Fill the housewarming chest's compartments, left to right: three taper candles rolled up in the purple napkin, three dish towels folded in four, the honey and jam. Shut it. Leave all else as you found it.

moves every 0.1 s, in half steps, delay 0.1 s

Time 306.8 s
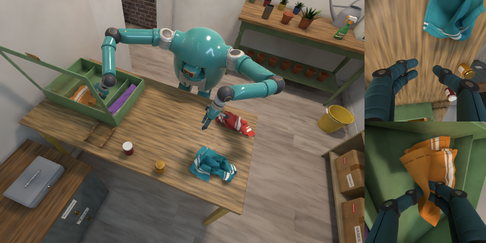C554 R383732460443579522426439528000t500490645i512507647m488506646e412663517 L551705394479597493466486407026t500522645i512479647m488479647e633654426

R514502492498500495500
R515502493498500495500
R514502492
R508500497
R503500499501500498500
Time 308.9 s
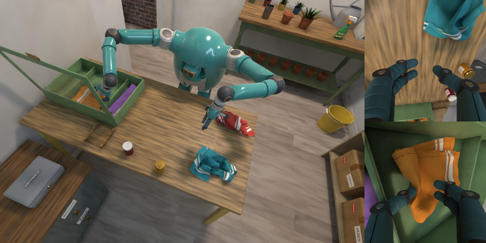C554 R387733458446582520423443529031t500475646i512523647m488523647e412663516 L551705394479597493466486407026t500522645i512479647m488479647e633654426

hold
hold
hold
R500498500
hold
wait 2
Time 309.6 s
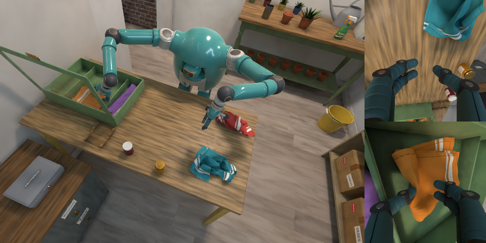C554 R387732458446582520423443529031t500475646i512523647m488523647e412663516 L551705394479597493466486407026t500522645i512479647m488479647e633654426

hold
R510490497
R521478495498500499500
R526472493499500497500
R524474492499500497500
R523474491499500497500
R526474495500500496500
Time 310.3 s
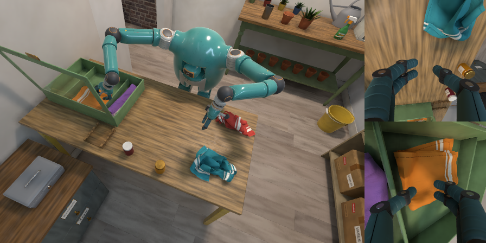C554 R392727456447583519423444529031t500475646i512523647m488523647e413661516 L551705394479597493466486407026t500522645i512479647m488479647e633654426

R533466493500498494500
R537458493500494489500
R543452493499490485500
R550446493500488483500
R552442492499486480500e503474503
